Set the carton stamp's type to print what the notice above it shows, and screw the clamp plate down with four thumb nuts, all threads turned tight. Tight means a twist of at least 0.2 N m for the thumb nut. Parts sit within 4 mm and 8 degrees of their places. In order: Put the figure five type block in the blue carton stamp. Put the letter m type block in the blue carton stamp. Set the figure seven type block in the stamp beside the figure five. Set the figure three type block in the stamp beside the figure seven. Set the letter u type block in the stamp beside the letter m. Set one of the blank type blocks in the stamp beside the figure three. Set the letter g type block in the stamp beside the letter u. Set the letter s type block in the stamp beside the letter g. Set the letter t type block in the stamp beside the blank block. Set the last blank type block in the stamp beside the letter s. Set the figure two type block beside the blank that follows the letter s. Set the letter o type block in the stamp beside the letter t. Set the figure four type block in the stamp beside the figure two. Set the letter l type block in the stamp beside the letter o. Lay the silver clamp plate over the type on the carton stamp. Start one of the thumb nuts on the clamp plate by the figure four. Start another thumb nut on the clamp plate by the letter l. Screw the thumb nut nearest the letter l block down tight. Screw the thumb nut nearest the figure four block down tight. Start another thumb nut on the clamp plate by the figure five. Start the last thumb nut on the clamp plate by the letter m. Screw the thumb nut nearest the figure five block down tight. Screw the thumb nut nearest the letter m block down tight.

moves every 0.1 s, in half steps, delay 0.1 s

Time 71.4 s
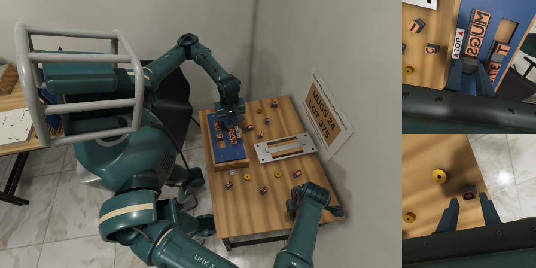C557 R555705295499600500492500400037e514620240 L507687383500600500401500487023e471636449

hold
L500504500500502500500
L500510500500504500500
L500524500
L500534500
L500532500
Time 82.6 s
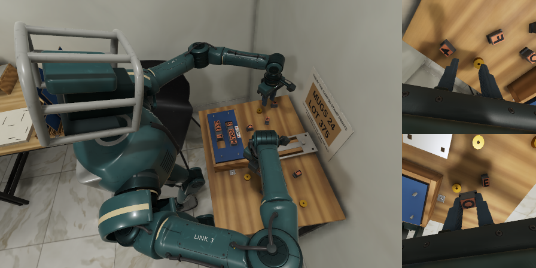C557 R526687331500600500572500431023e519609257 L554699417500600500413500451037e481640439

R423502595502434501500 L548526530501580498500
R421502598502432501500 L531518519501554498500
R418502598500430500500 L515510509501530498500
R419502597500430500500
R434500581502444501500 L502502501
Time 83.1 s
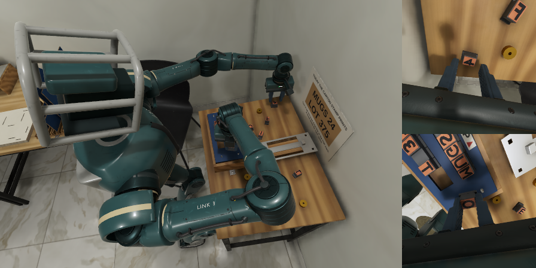C557 R504688357500600499599500489023e521611284 L564704423500600500400500503037e489642427

R458500551502464501500
R480500525502482501500
hold
hold
hold
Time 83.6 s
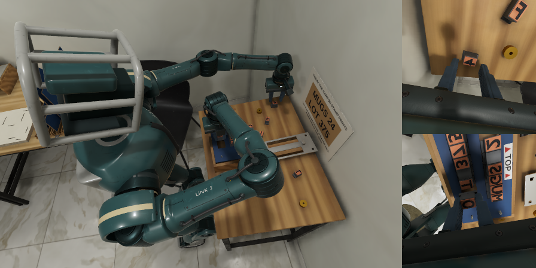C557 R496688367500600500599500513023e519613298 L564704423500600500400500503037e489642427

hold
hold
R501502498
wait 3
R498504499
R498510499498502499500
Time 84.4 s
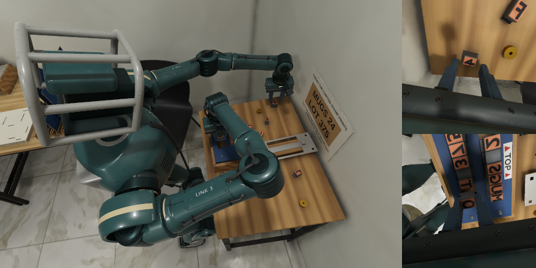C557 R496688367500600500599500513023e519613298 L564704423500600500400500503037e489642427

R498524499
R500534500500502500500e501508506
R500532500e501508506
R500522500
R500514503
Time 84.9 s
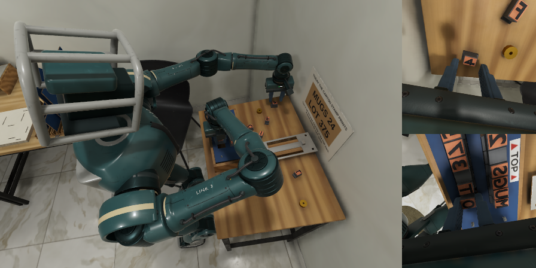C557 R496695366500600500599500511023e519615300 L564704423500600500400500503037e489642427

R499508504
R499506504
R499504502
R500502500
hold
R500502500
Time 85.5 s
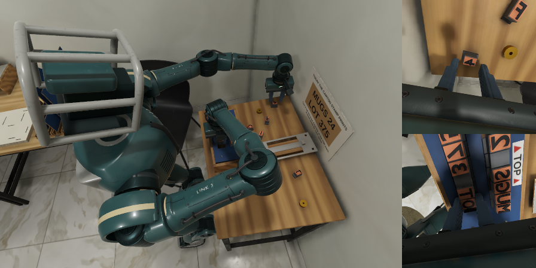C557 R496697367500600500599500511023e519616301 L564704423500600500400500503037e489642427

hold
R500502500500500500511 L500502500
L500508497500502500500
L500518497
L498526499500502500500
R500496500 L500532500
R500478500 L502524501
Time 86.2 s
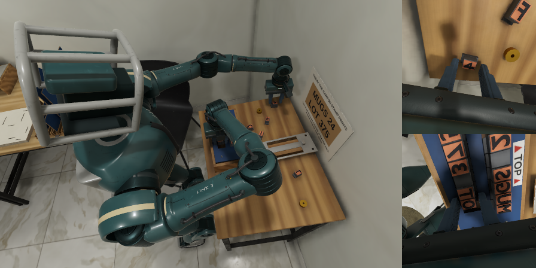C557 R496697367500600500599500511034e519617301 L563708423500600500400500504037e489643427

R501460498500502500500 L500514500500500500477
R509464495500512500500
R524478488500528500503
R553490478500556500500
R577498466500582500500
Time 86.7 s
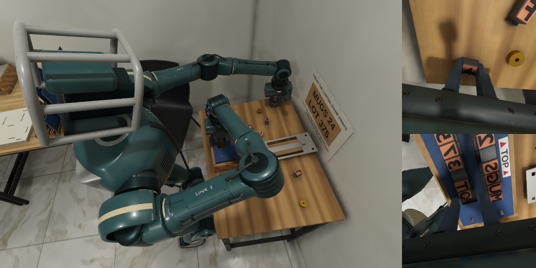C557 R498690366500600500600500501036e519613297 L563711423500600500400500504024e489645426

R586500461500594500500
R588500459500598500500 L500496500
R588500459500598500500 L500476500
R588502459500598500500e501494463 L498448499
R588510459500598500500e501496470 L486416492
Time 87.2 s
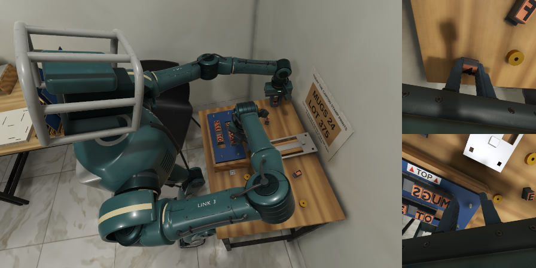C557 R521690356500600500566500425037e522612284 L564709423501600500400501504023e489644426

R588518462500598500500 L469400484499498502500
R581524464500590500500 L443416469499494502500e460462560
R575528465498582499500 L420442456499492502500e451472566
R575530465498584499500 L404468448499492502500
R581532464500592500500 L391488441499492502500
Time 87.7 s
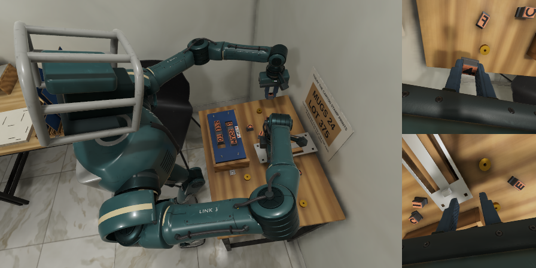C557 R544695346500600500485500401037e522614278 L552688416501600500400501501023e480635440

R586534461500596500500 L382500436499490502500
R585534460500594500500 L382504436498490503500
R570530469500578500500 L382504436498490503500e462498529
R546522480498552499500 L382504436499490502500
R524510488500528497500 L402502447499492502500
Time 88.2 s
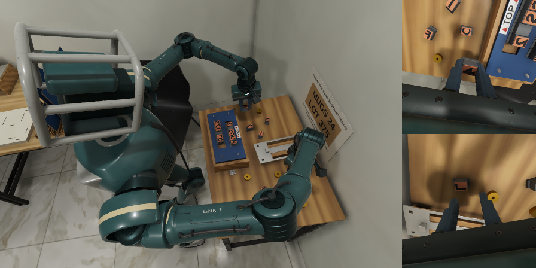C557 R566704336499600500416499446037e524622279 L521687400501600500400501492023e467635452

R508502496 L436502465499494502500
R503502500500502500500 L466502481
L486502492
hold
L501500498499500502500
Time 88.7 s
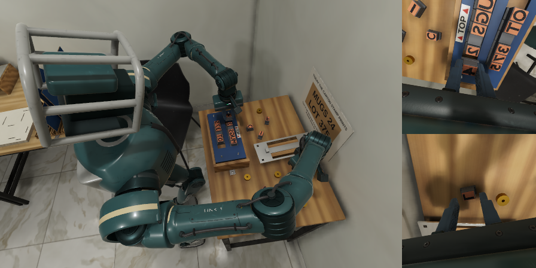C557 R569705334500600500410500457037e524624280 L506687392501600500401501487023e463636454

hold
L500500500
L500502500
L498506499500502500500
L498518499
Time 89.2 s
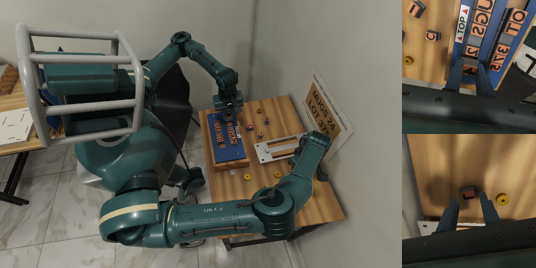C557 R569705334500600500410500457037e524624280 L506687392500600500401500487023e463636454

L500530500
L500534500
L500528500
L500520500
L500510500
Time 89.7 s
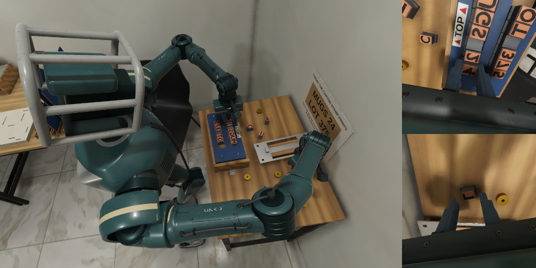C557 R569705334500600500410500457037e524624280 L506694392500600500401500488023e463639454

L500506500
L500506500
hold
L500502500
R500500500
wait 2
R500508500500502500500
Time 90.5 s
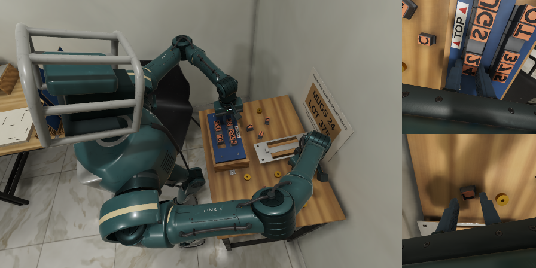C557 R569705334500600500410500457037e524624280 L506696392500600500401500488023e463640454

R502516501500504500500
R502528501
R500532500 L500502500500500500511
R500526500
R500514500500500500477
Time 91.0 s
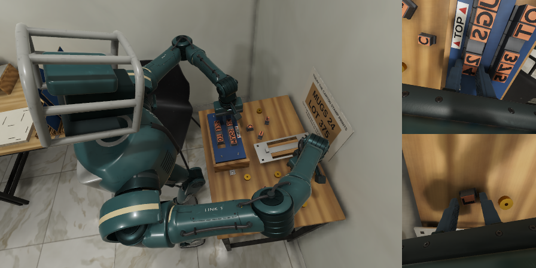C557 R569710334500600500409500459037e524627281 L506696392500600500401500488024e463640454

hold
hold
hold
R500498500 L500496500
R500484500 L502474501
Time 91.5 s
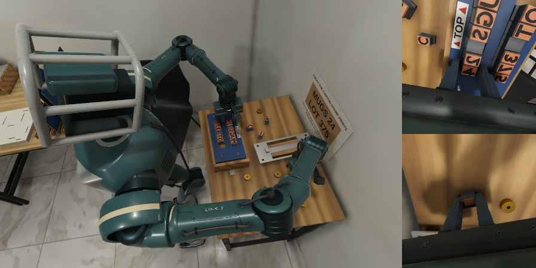C557 R569712334500600500409500459023e524628282 L506696392500600500401500488034e463640454

R500466500 L504452505500494500508
R498446499500498500500 L513444523500470500500
R493432502500490500500 L522450543500444500500
R469426514500466500500e494448485 L530470559500426500500e479480514
R443428524500438500500e491444483 L534490570500414500500
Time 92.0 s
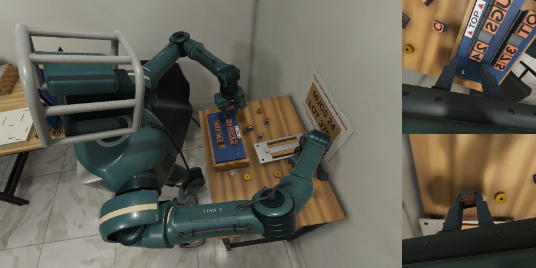C557 R568701334500600500410500456023e524621279 L508685396500600500406500467042e461636455

R423438531500414500500e489450484 L536500574500410500500
R410452534500398500500 L537502572500408500500
R406472536500394500500 L537500572502408501500
R406490536499394502500 L536500571503410500500
R408500537499392502500 L536500571501410498500
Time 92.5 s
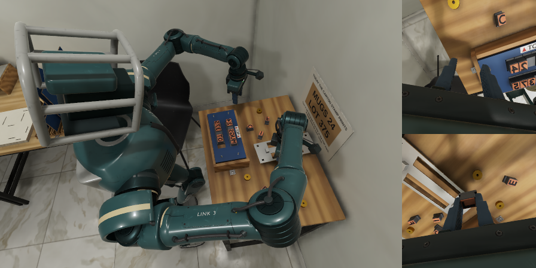C557 R547687343501600500470500405023e521610275 L518684416500600499463499407042e456634458

R406502539500392500500 L532500566500416500500
R405502537500394500500 L523500548500438500500e500496500
R406502536500394500500 L513500528501464498500e503490500
R406504536500394500500 L506500512501484498500e500498500
R408506537500396500500 Le500504500
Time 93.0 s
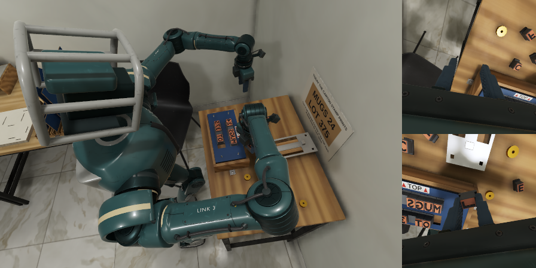C557 R521687353501600500566500425023e521610281 L526684430500600500526500404042e456634459

R409504538499396502500 L500500500500500500500
R413504534499402502500
R436504524502428501500
R463502515502458501500 L501500498
R485500506500480500500
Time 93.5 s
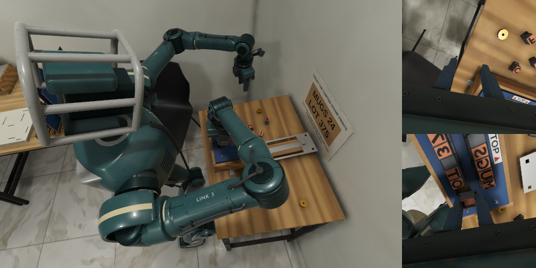C557 R498688362500600500600500504023e520612293 L526684431500600500529500404042e456634459

R496500502
hold
hold
R501506498500502500500e499496502
R500512497500504500500
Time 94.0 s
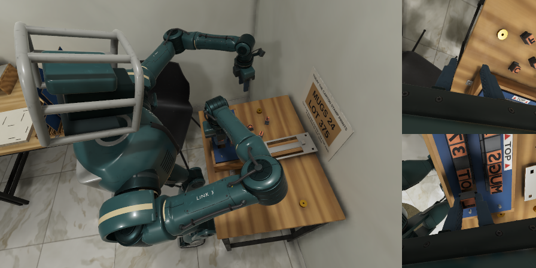C557 R496688362500600500599500513023e520612294 L526684431500600500528500404042e456634458

R498524499
R500534500
R500532500
R500524500
R500514500
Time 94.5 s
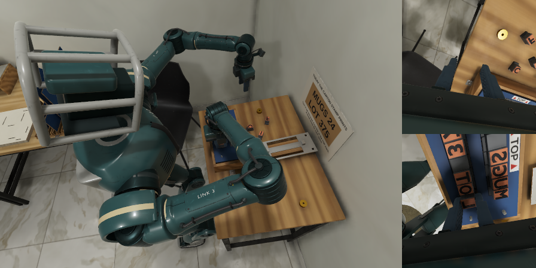C557 R496695362500600500599500512023e520615295 L526684431500600500528500404042e456634458

R500506500
R500504500
R500506500
hold
hold
R500504500500500500511
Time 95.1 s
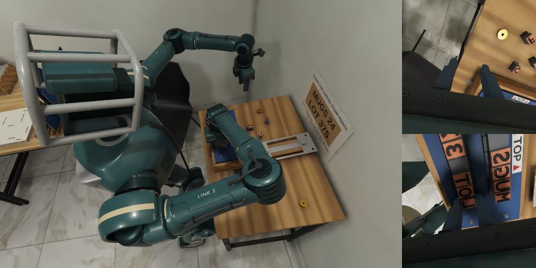C557 R496697362500600500599500512023e521616296 L526684431500600500528500404042e456634458

hold
hold
hold
R500498500
R500488500
R500476500
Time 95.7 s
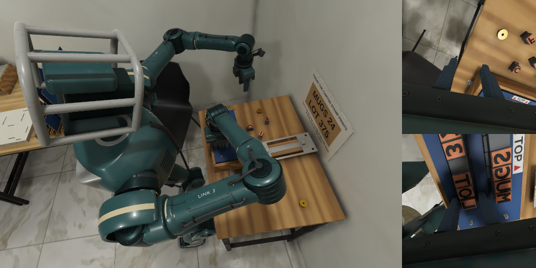C557 R496697362500600500599500512034e521616296 L526684431500600500528500404042e456634458

R503466500500502500500
R510466500500508500540
R544478499500528500540
R581492500502552501540
R611500500500572503540
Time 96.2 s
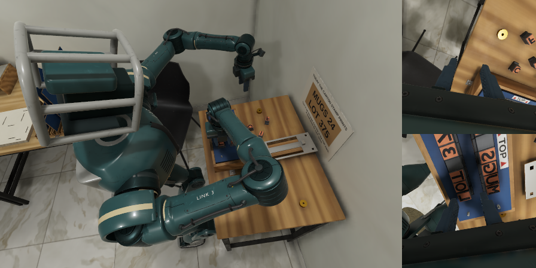C557 R500690362501600500600499502044e520613293 L526684431500600500528500404042e456634458

R627500500499584502540
R632500499500588500540
R632502499501588498540e501510508
R634508501500588500500
R630520502498584499500
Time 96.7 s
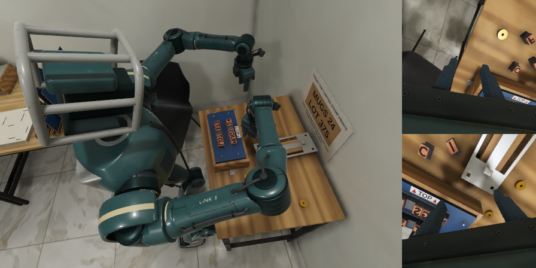C557 R534690362499600500573501432089e522616290 L526684431500600500528500404042e456634458

R616552501498576499500
R596578501501564498500
R557572501501538498500
R522548502500514497500
R504524501
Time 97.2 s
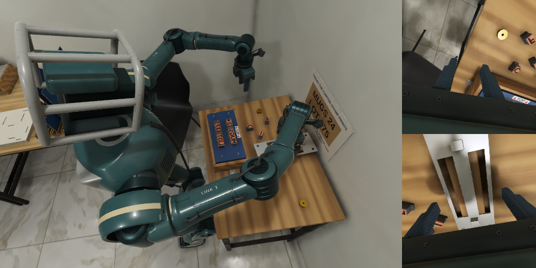C557 R562703362499600500518501402110e520630302 L526684431500600500528500404042e456634458

hold
hold
hold
hold
hold
R499508502
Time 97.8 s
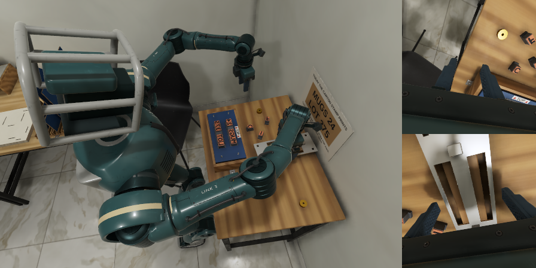C557 R562706362500600500517500402110e520632303 L526684431500600500528500404042e456634458

R498516503500502500500
R499520502
R500516500
R500510500
R500504500500500500470
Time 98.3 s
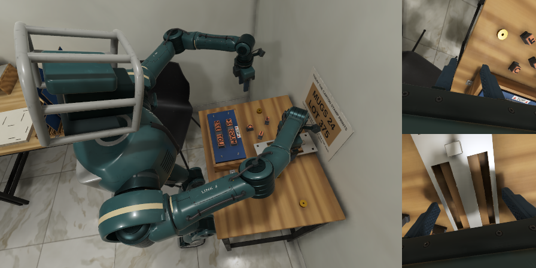C557 R562710363500600500517500401110e519635304 L526684431500600500528500404042e456634458

hold
hold
hold
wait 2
R500496500
R500476500
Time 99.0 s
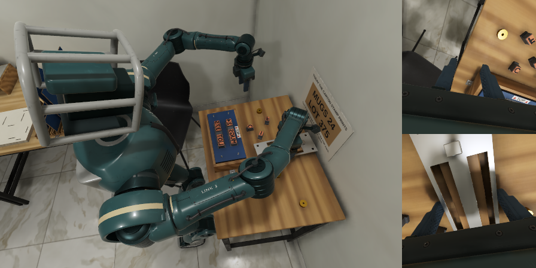C557 R562711363500600500517500401094e519635304 L526684431500600500528500404042e456634458

R500448500
R500418500
R497404500500498500500
R488432503500492500500
R475470506500482500500
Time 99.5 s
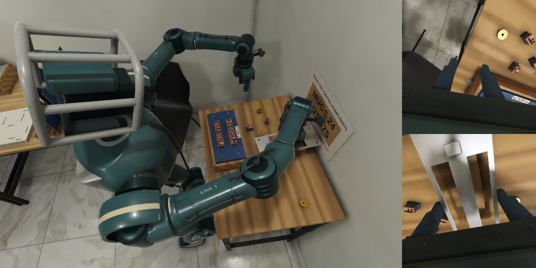C557 R562695363500600500517500401094e520626302 L526684431500600500528500404042e456634458

R453492512500464500500
R431498517500450500500
R418500520500442500500
R414498522500438500500
R413500521500438500500e498482503
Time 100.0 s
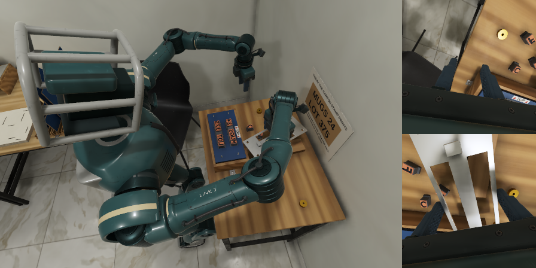C557 R547691366500600500551500414094e521620297 L526684431500600500528500404042e456634458

R414500522499440502500
R416498520499440502500
R416498520500438500500
R416500520500438500500
R416500520500440500500
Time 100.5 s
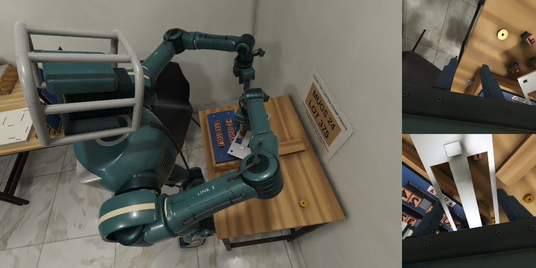C557 R524691372500600500591500458094e520617299 L526684431500600500528500404042e456634458

R416498520500440500500
R421498520500444500500
R441498514500460503500
R467500507500476503500
R486500502
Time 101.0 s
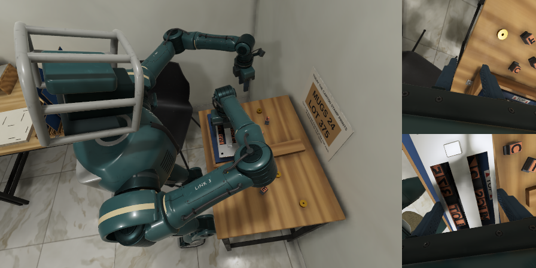C557 R503691377500600500600500508094e517617306 L526684431500600500528500404042e456634458

R496500502500498500500
hold
hold
R502500497
R502504497500502500500
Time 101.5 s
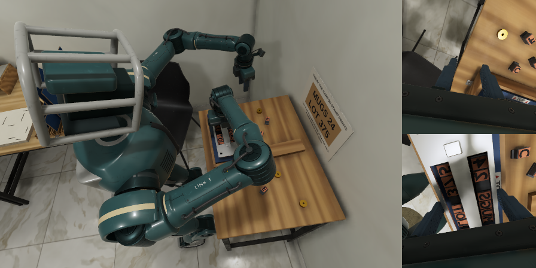C557 R501691377500600500599500513094e517617306 L526684431500600500528500404042e456634458

hold
R500504500
R500508500
R500512500
R500514500
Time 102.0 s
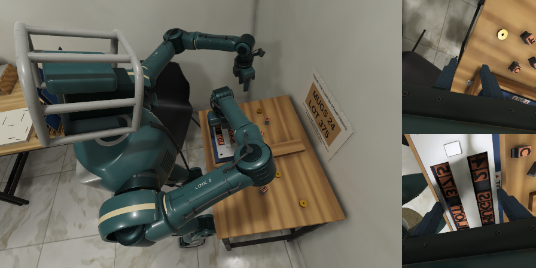C557 R501693377500600500599500512094e517618306 L526684431500600500528500404042e456634458

R500516500
R500516500
R500512500
R500508500
R500506500
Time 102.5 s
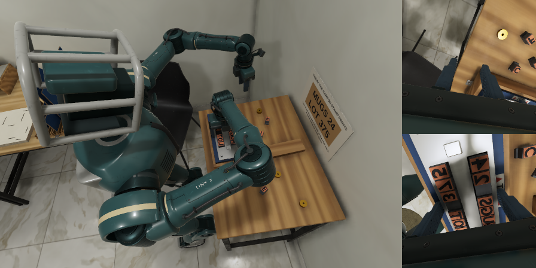C557 R501697377500600500599500512094e517620307 L526684431500600500528500404042e456634458

R500502500
R500502500502500501500
hold
hold
R500502500500500500510 L511504493500498500500
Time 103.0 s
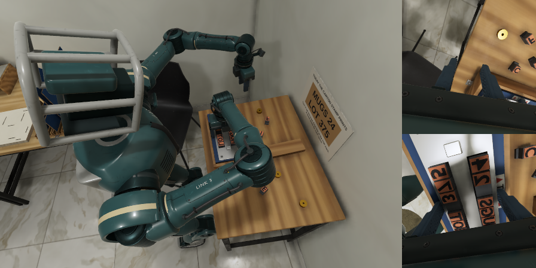C557 R501698377500600501599500512094e518620307 L526684431500600500528500404042e456634458

L525514481500494500500
L551542461500488500500
R497500500 L570572446502482501500
R498490499 L573592443502482501500
R500478500 L561594451501486498500e560536446
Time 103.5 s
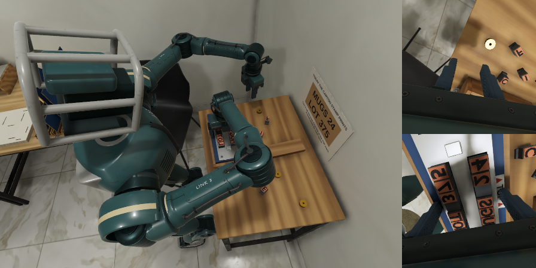C557 R501698377500600501599500512104e518620307 L536692423500600500537500407042e467638452

R503466500500498500500 L535574471500492497500
R508460493500492500460 L514548488500496497500
R532474472500466500460 L504524498
R561492448500438500460 L502508501
R581500429500416500460 L500502500500500500500
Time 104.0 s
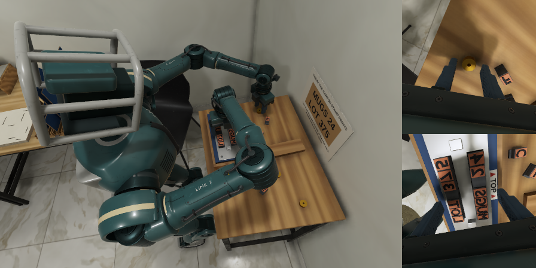C557 R504690374500600501597500523091e519617302 L545709416500600500543500410042e475645443

R589500422498404499461 L500500500
R594500419498398499500e514508414
R595500417498396499500e508508418
R593500420500400500500e504510427
R590500423500402500500
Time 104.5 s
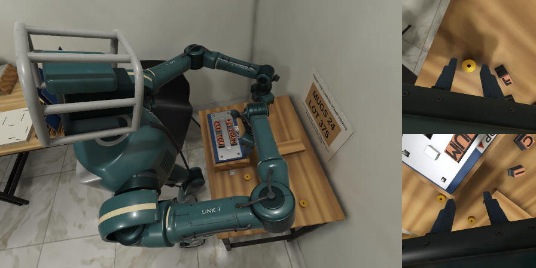C557 R529690353500600500544500590046e523620280 L545709416500600500543500410042e475645444

R585514427498408499500
R576534435498416499500
R554560453498440499500
R524582478500472500500
R506580495501490498500
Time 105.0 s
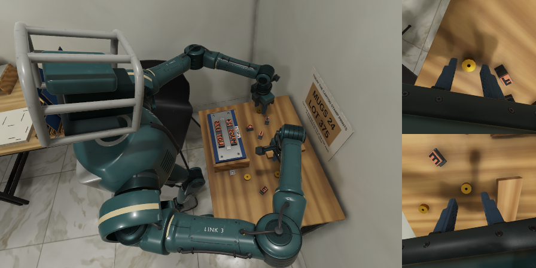C557 R549697335500600500468500595043e524627267 L545709416500600500543500410042e475645444

R500558500
R500532500
hold
hold
hold
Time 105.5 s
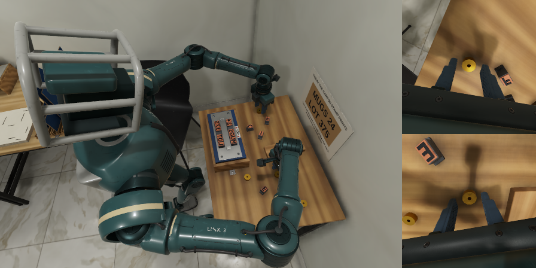C557 R550711334500600500464500593043e524634267 L545709416500600500543500410042e475645444

hold
hold
R500498503
hold
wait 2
R501508498 L498506499
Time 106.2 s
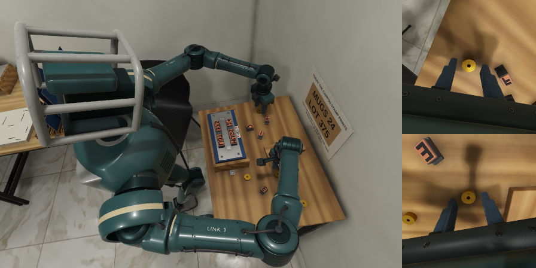C557 R550710335500600500464500593043e524634268 L545709416500600500543500410042e475645444

R501514498 L498512499
R500518500 L500514500
R500516500 L500514500
R500512500 L500512500
R500506500500500500473 L500506500500500500474
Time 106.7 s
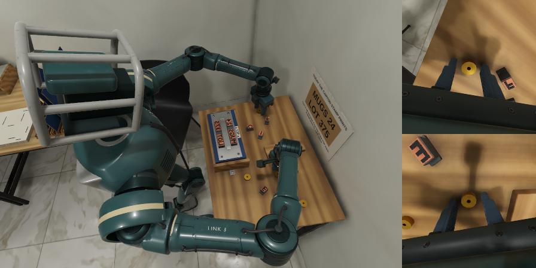C557 R550714335500600500464500593043e524635268 L545713416500600500543500410042e475646443

L500502500
hold
hold
hold
hold
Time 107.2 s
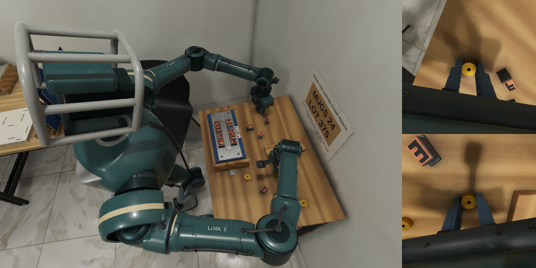C557 R550714335500600500464500593025e524636268 L545713416500600500543500410024e475647443

R500496500 L500496500
R500474500 L500476500500500500490
R497446500 L498446499500498500500
R485416503500492500500e499448492 L491414495500488500500e495462513
R464396510499482502500 L476396492500472500500e486454522
R427410522499464502500 L451410485500442500500e471464531
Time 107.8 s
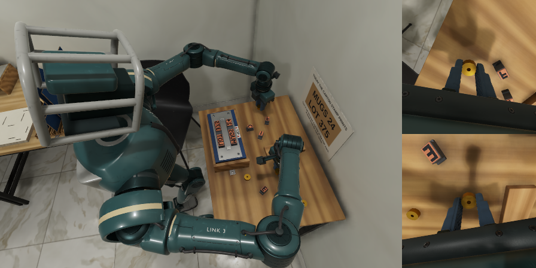C557 R549704335500600500462500592025e524629267 L544702416500600500547500412023e474642445

R395438530500448500500 L426440478499414502500e459478536
R379470535498438499500 L414472474499402502500e455492536
R375490537500436500500 L413490472500398500500e455500531
R375502537499436502500 L413500472500396500500e454500530
R379502535499438502500 L414502474499398502500
